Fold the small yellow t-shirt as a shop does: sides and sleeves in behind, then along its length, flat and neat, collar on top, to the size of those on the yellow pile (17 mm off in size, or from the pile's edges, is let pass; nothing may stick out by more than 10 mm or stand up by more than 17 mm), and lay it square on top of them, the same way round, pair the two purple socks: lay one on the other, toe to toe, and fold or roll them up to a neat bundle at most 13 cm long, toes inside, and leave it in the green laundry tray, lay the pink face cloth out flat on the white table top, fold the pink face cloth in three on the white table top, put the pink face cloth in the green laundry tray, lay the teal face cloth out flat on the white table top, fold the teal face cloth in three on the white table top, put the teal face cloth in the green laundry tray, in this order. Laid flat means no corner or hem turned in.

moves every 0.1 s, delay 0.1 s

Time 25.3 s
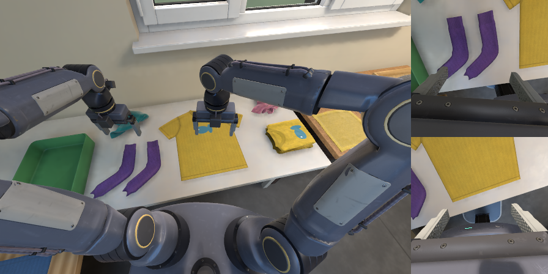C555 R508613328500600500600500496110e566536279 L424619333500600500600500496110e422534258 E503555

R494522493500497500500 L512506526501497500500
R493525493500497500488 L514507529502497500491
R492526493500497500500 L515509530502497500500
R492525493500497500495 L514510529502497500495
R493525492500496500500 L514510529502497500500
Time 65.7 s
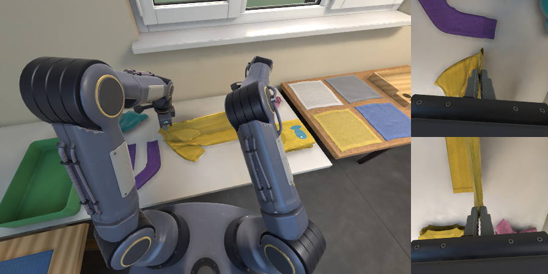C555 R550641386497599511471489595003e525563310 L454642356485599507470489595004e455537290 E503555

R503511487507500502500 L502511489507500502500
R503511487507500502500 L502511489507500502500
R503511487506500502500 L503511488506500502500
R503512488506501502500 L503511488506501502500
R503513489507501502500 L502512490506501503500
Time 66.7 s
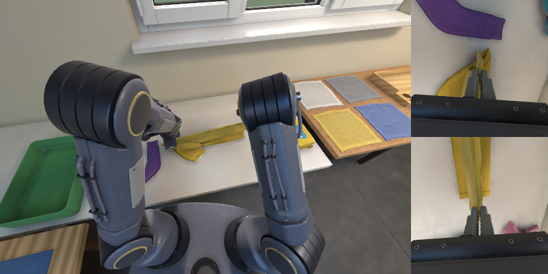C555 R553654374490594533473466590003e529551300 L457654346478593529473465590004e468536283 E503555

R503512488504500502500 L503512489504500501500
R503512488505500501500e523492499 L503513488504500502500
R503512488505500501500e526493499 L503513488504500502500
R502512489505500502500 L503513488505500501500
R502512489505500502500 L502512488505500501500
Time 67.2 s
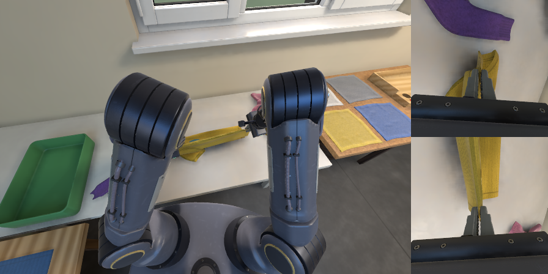C555 R554661369488591540474458587003e539548300 L458661340476590536474458587004e482540282 E503555

R503512488504500501500 L502512488504500501500
R503512488504500501500 L503512488504500501500
R502511489504500501500 L503512488503500501500
R503511488503500501500 L502512487503500501500
R503512487502500501500 L502512488503500501500e523517498
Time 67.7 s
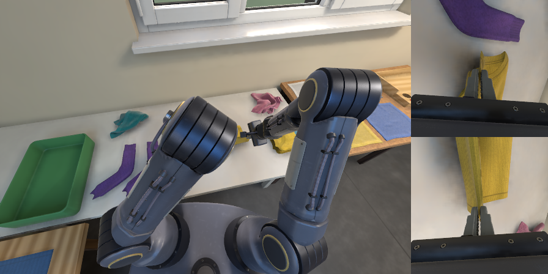C555 R555668363486587547475451584003e557547300 L460668334474587543475451584004e498548279 E503555

R502512487503500501500 L502512488503500501500e520517498
R502511488 L503512487503500501500e519516498
R503510488503500500500 L502511487e518516496
R504510487 L503510487501500500500e516514496
R504509487502500500500 L503509487e512512496
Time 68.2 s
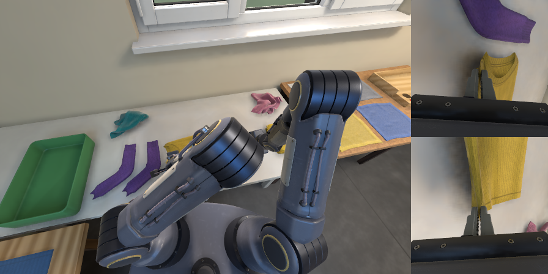C555 R557674357485585550476448582003e555550304 L461674328473584546476447581004e509557278 E503555

R503507488501500500500 L502508488e509509497
R501506488 L501506489e506507498
R501504491 L501504491500501500500e503504500
R501503493 L501503493e502502501
Le501501501
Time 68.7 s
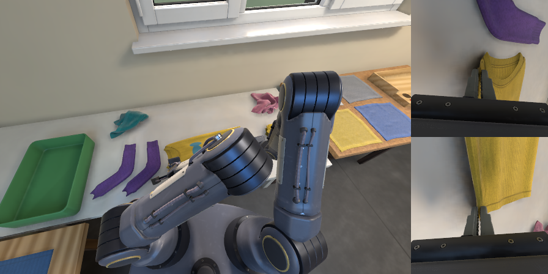C555 R559678351485585551476447581003e551553307 L463678323473584547476447581004e514561276 E503555

R500500498
hold
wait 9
R499498499 L500499499
R498497499500500500517 L501498499500500500516
R499497499 L501497499
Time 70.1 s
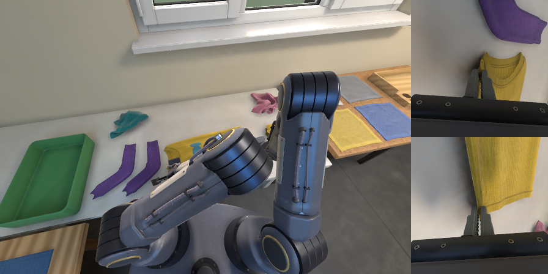C555 R559678351485585551476447581003e551553307 L463678323473584547476447581004e514561276 E503555

R499497499 L500497500
L499497500
R499498499
hold
hold
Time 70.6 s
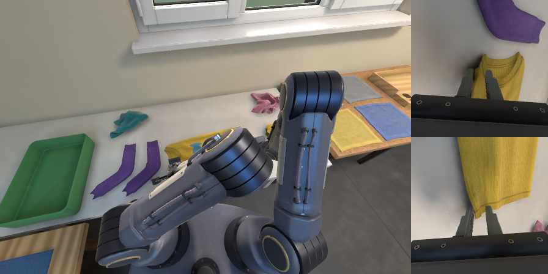C555 R558677351485585551476447581020e551552306 L463677323473584547476447582020e513560275 E503555

hold
L500499498
R500497497 L500498496
R501496494 L501497494
R501494492 L501495492
R501494491 L501494491
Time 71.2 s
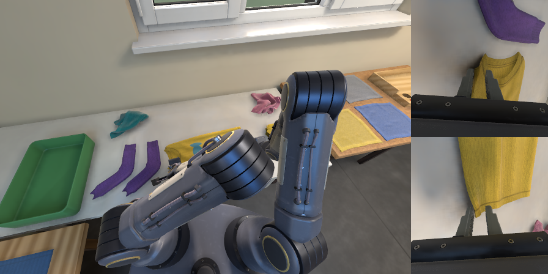C555 R559676350485585551476447581020e552551305 L463676322473584547476447581020e513560273 E503555

R501492490 L501492490
R501490490 L501491490
R501488491 L501488491
R501487492 L501487492
R500488494498501500500 L500489495499501500500
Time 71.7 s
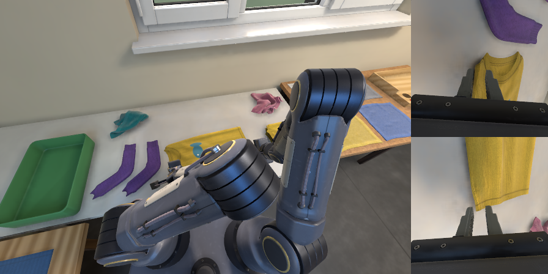C555 R560672345485585551476447581020e554547300 L464672317473584547476447582020e512555265 E503555

R500491498497503500500 L498492498498502500500
R500495500 L498495500498502499500
hold
hold
hold
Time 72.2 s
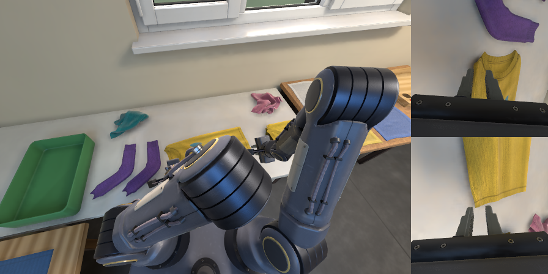C555 R560669344486586549478449583020e557543295 L464668316475586545478449583020e506550263 E503555

R499497499499501500500 L499497500499502500500
R499495499497503500504 L498495502497503499504
R499491499495505500500 L497492503495506499500
R499489499494507500506 L496489504495508498507
R499490500495508500500e548497481 L496489504495508498500
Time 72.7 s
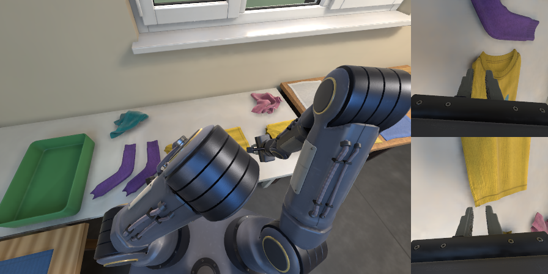C555 R560667344487588546481453586025e560541292 L464667317477587543481453586025e501545266 E503555

R500490500495507500500e553504481 L496491503495506499500
R500490498495506501500e544505483 L497492503495506499500
R500489499496506500503e528504487 L497491503495507499500
R498488499494507500500e518503491 L496488506494509498500
R497486499492509501503 L495487507492511498505
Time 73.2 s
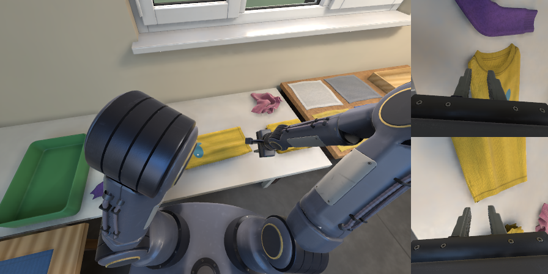C555 R560662344493592539493461592029e581542282 L462662319485592537492462592027e482536269 E503555

R497486498491510501500 L495486508491511497500
R497487498491511501503 L495487508491512497508
R498488498491511501500 L496488508492512498500
R498488498492512502500 L497488509493512499504
R498489498495512502500 L498489509494513499500
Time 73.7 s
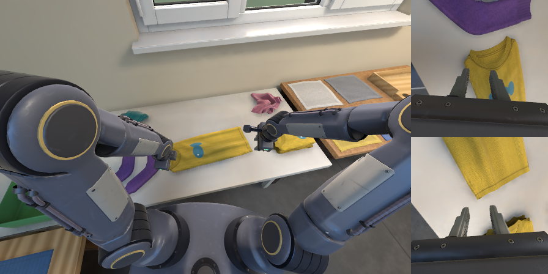C555 R560655344497597525511475596035e585542280 L460655324496597525511476596035e454530271 E503555

R498490499497513502500 L498489510496514500500
R498490499498514503500 L497490509497514500500
R498490498499515503503 L498490509497514500500
R498490497499515503500 L498491510496515500503
R498491497498514503500 L498491511496515501500
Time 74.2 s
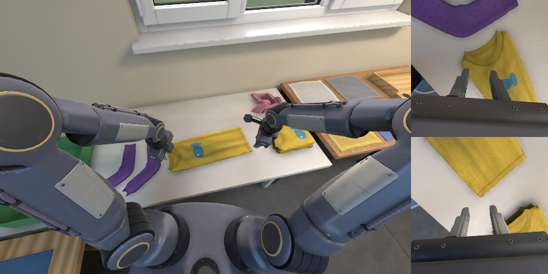C555 R559650343498598520535482592035e583540278 L459650329501599517534484593036e442531272 E503555

R497491498498514503500 L497491511497515501500
R497491498499514502500 L497491511497514501500
R497491498499514502500 L497492511497514500500
R497491497498514503503 L498492511497514500500
R497492497498514503500 L498492511497514501503
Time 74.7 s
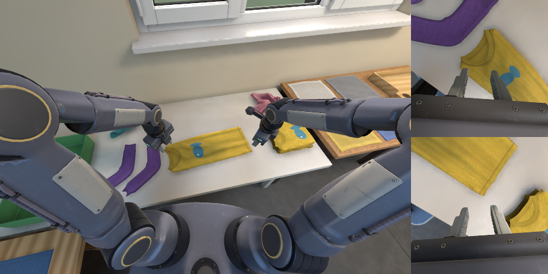C555 R557645342498598518558487580038e582539275 L458645335503599510558490581039e440532276 E503555

R496492497499514503500 L498492512497515501500
R496493497499514503500 L498493512496514500500
R496493497499514503500 L497493513496514500504
R496494497498514503500 L497494513497515501500
R496494497498514503503 L498494513497515501500
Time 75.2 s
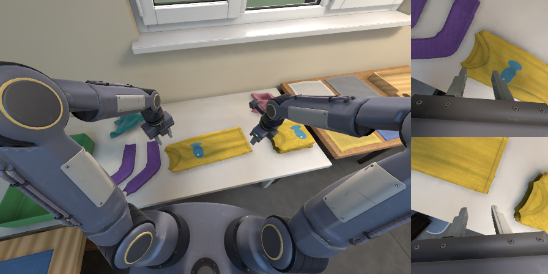C555 R556642341497599516577493563041e581538273 L457642342504600502577495564043e439534281 E503555

R496494497498514502500 L498495513497515501500
R495495497499514502500 L498495513497514500500
R495496496499513502500 L498496512497512500500
R497497496499511502500 L499497510498510500500
R498498498499507502500 L499498507498508501500
